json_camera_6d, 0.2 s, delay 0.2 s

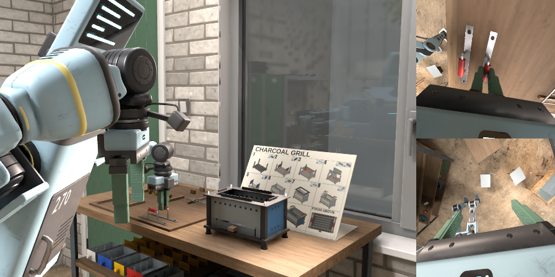R -123 104 666, 1 99 11, -3 11 -99, 110. L -168 256 1574, 0 99 11, 68 -8 73, 12. Base. Camera 482, 0 -99 -11
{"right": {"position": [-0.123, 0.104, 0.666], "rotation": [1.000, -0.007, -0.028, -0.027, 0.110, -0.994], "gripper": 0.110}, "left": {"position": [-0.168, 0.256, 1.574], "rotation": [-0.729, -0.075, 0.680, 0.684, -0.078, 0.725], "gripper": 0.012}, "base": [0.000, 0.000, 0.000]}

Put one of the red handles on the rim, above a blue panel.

{"right": {"position": [-0.123, 0.104, 0.666], "rotation": [1.000, -0.007, -0.028, -0.027, 0.110, -0.994], "gripper": 0.110}, "left": {"position": [-0.162, 0.228, 1.568], "rotation": [-0.720, -0.076, 0.689, 0.694, -0.077, 0.716], "gripper": 0.000}, "base": [0.000, 0.000, 0.000]}
